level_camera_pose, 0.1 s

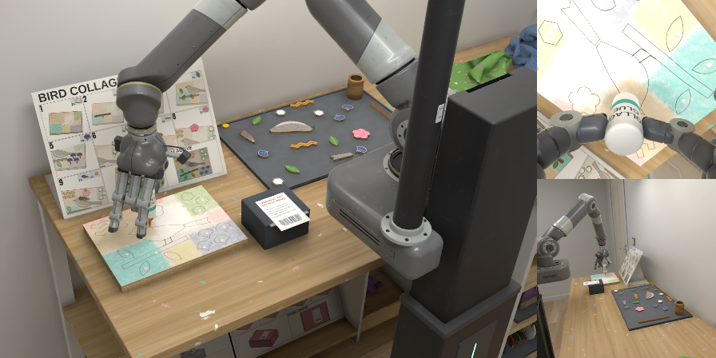R -239 1026 1285, -1 100 0, -32 0 -95, 27, tips 0 -28 158, 30 94 176, 0 22 159, -30 103 173. Base. Camera 1136, 2 60 80, 100 -3 0
R440757571499600500468500405027t500500500i500500500m500500500r500500500 B500500500

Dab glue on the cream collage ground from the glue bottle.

R444758570500600500468500405012t500506497m500490496r500505497
